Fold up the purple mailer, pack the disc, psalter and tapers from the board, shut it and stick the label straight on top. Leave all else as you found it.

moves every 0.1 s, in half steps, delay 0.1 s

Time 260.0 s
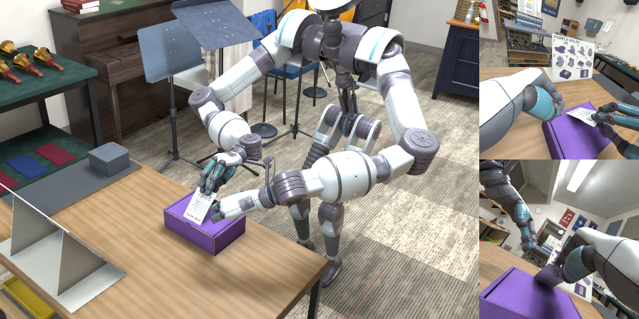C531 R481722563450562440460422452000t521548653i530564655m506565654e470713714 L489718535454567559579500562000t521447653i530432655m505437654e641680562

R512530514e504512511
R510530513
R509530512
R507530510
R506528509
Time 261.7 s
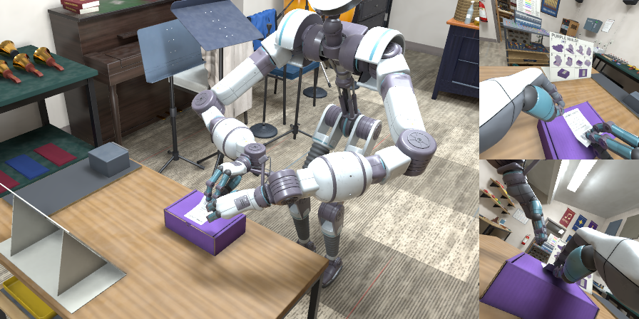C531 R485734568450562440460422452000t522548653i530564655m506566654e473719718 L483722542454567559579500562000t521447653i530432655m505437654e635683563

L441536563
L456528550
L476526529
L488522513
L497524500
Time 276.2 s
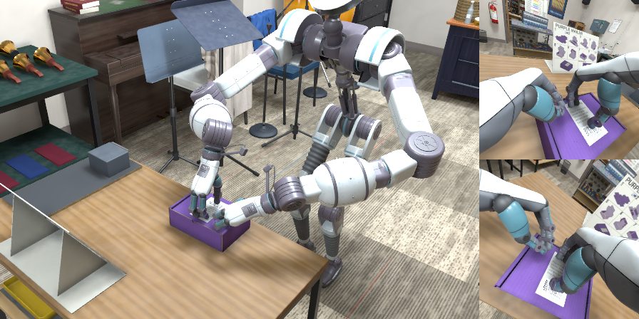C531 R481736560512598516444520420052t522522653i531594654m506594655e474695685 L491734546449567554574501568000t522448652i530432654m506437654e647684563

R467520528
R485520534
R505518541i498504500m500501500
R520518544506502499500i497499500m500499500
R526518546i497491500m500496499
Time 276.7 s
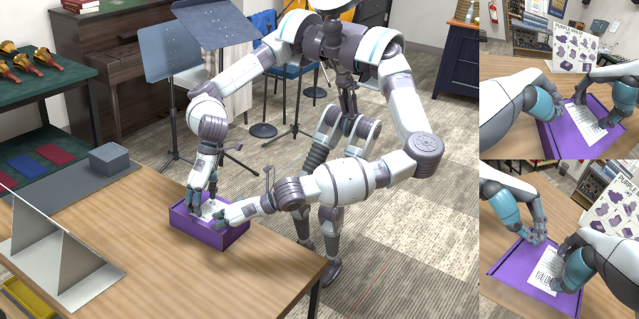C531 R478735568511598514443517419062t522522653i531609655m505599655e470697693 L490734546449567555574501568000t522448652i530432654m506438653e647684563

R528516546i498488500
R528516546i500485500m500497499
R530516544i500485500
R529514541i501487500
R528514540i501489500
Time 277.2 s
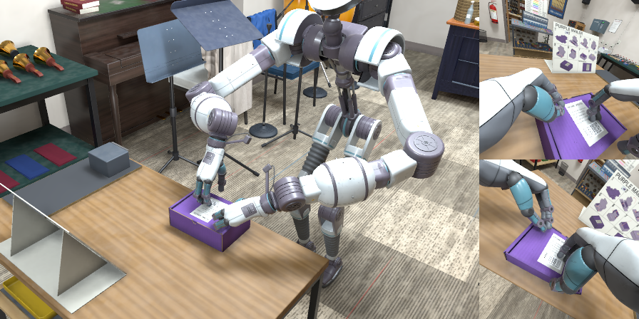C531 R485735579511598514443517420054t521522653i528597655m505595654e468701701 L490734546449567555574501568000t522448652i530432654m506438653e647684563

R525514533
R515514521
hold
R500514503i501499499
hold
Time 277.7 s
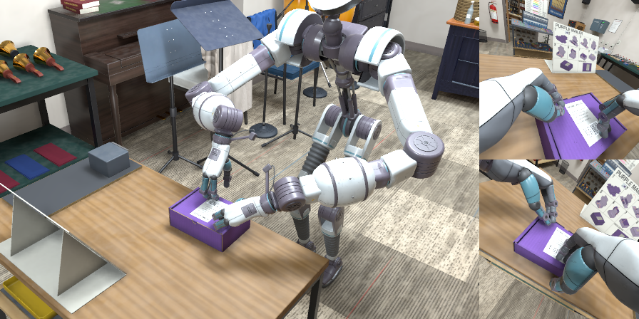C531 R489735584511598515443518420050t522522653i529590655m505595654e467703705 L490734546449567555574501568000t522448652i530432654m506438653e647684563

R499514504i501500500
R488514509i500502501
R475514514i500503501
R464516505i499504501m500500501
R460518487i499505501
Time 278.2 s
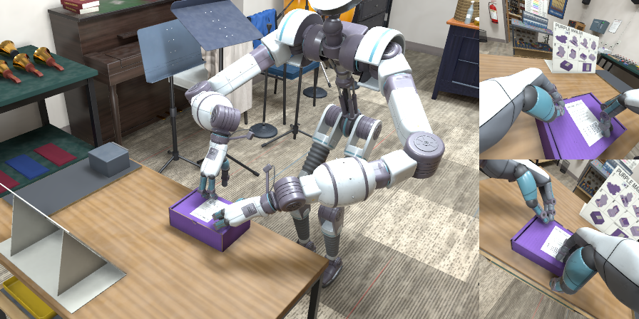C531 R487735586512598515444519420049t522522653i531589654m505594654e467703707 L491734546449567555574501568000t522448652i530432654m506437653e647684563

R461518471i499507501
R464518461i499510501
R465518457i499512501m500504501
R464518454i500514501
R463518455i500514501m501505501
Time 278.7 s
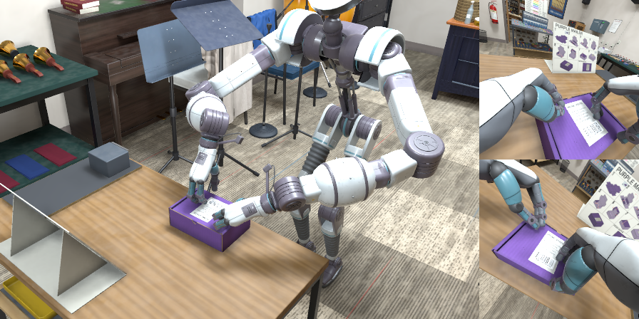C531 R478736578512598516444520420048t522522653i529588653m506592654e468701702 L491734546449567554574501568000t522448652i530432654m506437653e647684563

R468518456i500514502
R472518457i500514502m500505502
R481518459i500514502
R497520468 Lt501498499
R511520476i501513501
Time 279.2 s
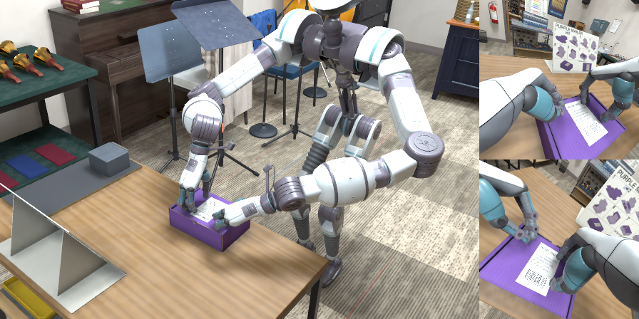C531 R472736567512598516443520420052t522522653i529593655m506595655e471698693 L491734546449567554574501568000t522448652i530432654m506437654e647684563

R513520485m500502500
hold
Ri502511501
Rm501501500
R505516494t500498500i503512500m501503499 L500510500t501498500
R505496494t500494500i503516500m501507499 L500490500t501504500i500496500m499493501
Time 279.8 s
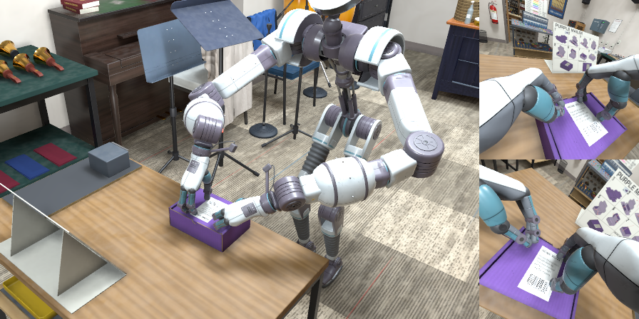C531 R473736565511598515442519421054t522522653i529596655m505596655e472698691 L490734546449567554574501568000t522448652i530433654m506437653e647684563

R502472497t500491500i503520499m501509499 L501466498t500516501i500488501m499485501
R494448508i501510499m500505500 L517448497t501521501i500481501m500482500
R485436524i498496500m500501500 L538444499t500520500i500483500
R473446550i498490500e468478536 L564450498t500512500m500488500
R460454570i498491500e459482559 L584458495t499506500
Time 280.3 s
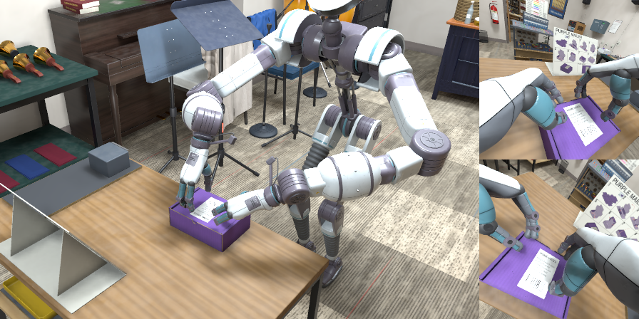C531 R472727566512598516443520420075t521513653i532613654m506604654e470694691 L494726546450567555574500568029t523467653i530415655m506419654e652680562

R452458579 L593464492t499502500
R451460580 L593466492e589472511
R451460580 L593466492e587468514
R451458580 L593464492
R451456580 L590466492
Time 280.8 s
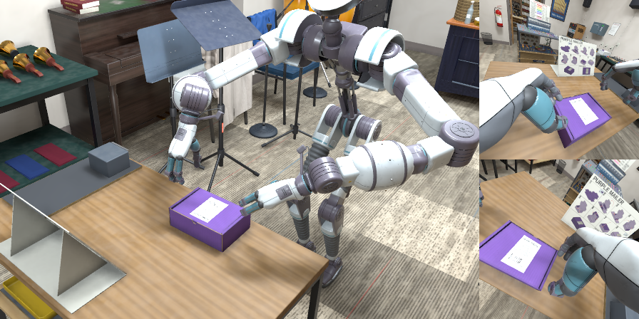C531 R461715586511598516443520420071t521512653i530604654m506603654e460691708 L517715544449567554573501568040t522472653i530411654m506412654e674672564

R452460582 L585470493
R452462579 L565476493
R455464574e477478565 L544484495
R464474555 L521494498
R475482537
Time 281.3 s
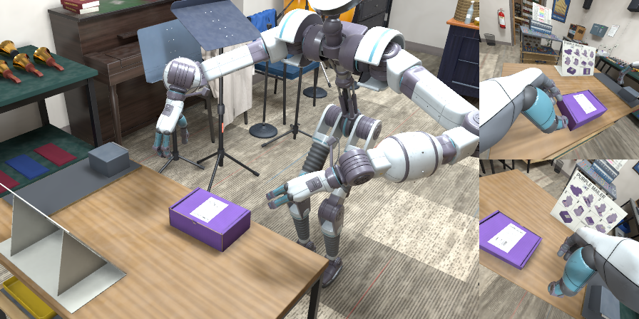C531 R449704607511598516443520420071t521512653i530604654m506603654e453687726 L536708542450567554574501568041t522472653i530411654m506412654e691667569

R488492516
R496498505
hold
hold
hold
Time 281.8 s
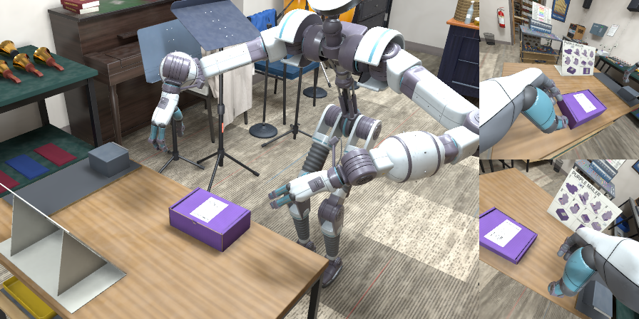C531 R446702611512598516443520420071t521512653i530604654m506603654e452685730 L537707542450567555574500567041t522472653i530411654m506412654e691667569

hold
hold
R500500503
hold
hold
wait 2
